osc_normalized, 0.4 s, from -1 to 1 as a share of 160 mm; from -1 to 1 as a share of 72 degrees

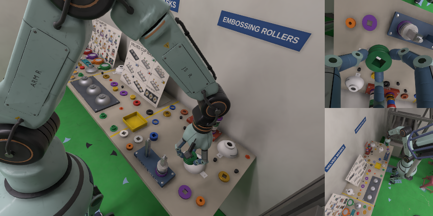R 363 -264 189, 1 -1 -100, 21 98 -1, 40, tips 0 -29 146, 25 14 147, -23 14 147. Base. Camera 24 -400 678, 57 51 -65, 73 -67 11

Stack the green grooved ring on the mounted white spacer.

[-0.240, 0.370, -0.022, 0.002, 0.003, 0.197, 0.64, 0.000, 0.000, 0.000, 0.000, 0.000, 0.000, 0.000, 0.000, 0.000, 0.000, 0.000, 0.000]
